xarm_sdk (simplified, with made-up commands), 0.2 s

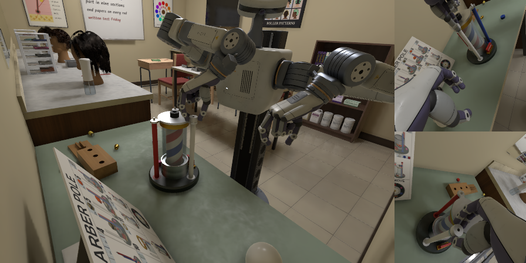R 510 75 248, 0 -1 -100, 55 -83 1, 22, tips 14 28 125, 24 64 126, 6 64 125, -10 43 56, -22 42 51. L 423 302 224, -1 0 -100, -64 77 0, 41, tips 14 -19 125, 24 -74 125, 6 -74 125, -10 -41 66, -21 -39 60. Base. Camera 932 446 470, -69 -58 -44, -66 75 5
right.set_servo_cartesian([509.7, 75.0, 248.0, 179.6, 0.3, 33.5])
right.set_gripper_position(193)
right.move_thumb(14.1, 27.6, 124.6)
right.move_index(24.4, 64.3, 125.7)
right.move_middle(5.7, 64.4, 125.1)
right.move_ring(-10.0, 42.9, 55.9)
right.move_little(-22.0, 41.7, 50.5)
left.set_servo_cartesian([422.6, 302.2, 224.3, 179.7, -0.2, -140.1])
left.set_gripper_position(360)
left.move_thumb(14.5, -18.8, 124.6)
left.move_index(23.6, -74.5, 125.4)
left.move_middle(6.4, -74.4, 125.4)
left.move_ring(-9.8, -40.5, 65.7)
left.move_little(-21.5, -38.7, 59.9)
base.move(0.0, 0.0, 0.0)

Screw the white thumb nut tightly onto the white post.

right.set_servo_cartesian([510.3, 74.9, 248.4, 179.6, 0.3, 62.1])
right.set_gripper_position(273)
right.move_thumb(14.0, 23.7, 124.6)
right.move_index(24.4, 69.3, 125.7)
right.move_middle(5.7, 68.6, 125.1)
right.move_ring(-10.0, 41.4, 59.9)
right.move_little(-22.0, 40.7, 54.0)
left.set_servo_cartesian([422.5, 301.8, 224.6, 179.7, -0.2, -140.1])
left.set_gripper_position(361)
left.move_thumb(14.5, -18.6, 124.6)
left.move_index(23.7, -75.2, 125.4)
left.move_middle(6.4, -74.2, 125.4)
left.move_ring(-9.9, -40.8, 64.8)
left.move_little(-21.0, -39.1, 59.5)
